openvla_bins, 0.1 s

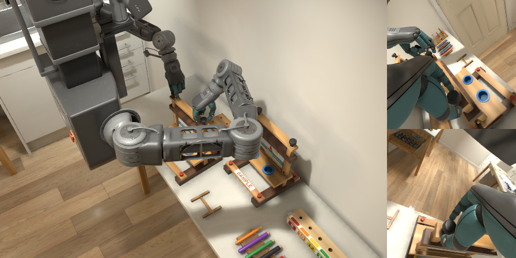R 40 -39 1468, 2 68 73, -94 26 -21, 19, tips 16 23 124, 15 71 125, 6 43 74, -10 40 66. L -81 -154 1580, 3 67 74, -44 -66 61, 20, tips 15 -23 124, 16 -71 126, 6 -44 74, -10 -40 66. Base. Camera 1366, -3 -68 -73

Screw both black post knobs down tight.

128 128 127 126 109 107 52 128 128 128 128 128 128 128 128 128 128 128 128 128 128 128 126 110 108 53 128 128 128 128 128 128 128 128 128 128 128 128 128 128 128
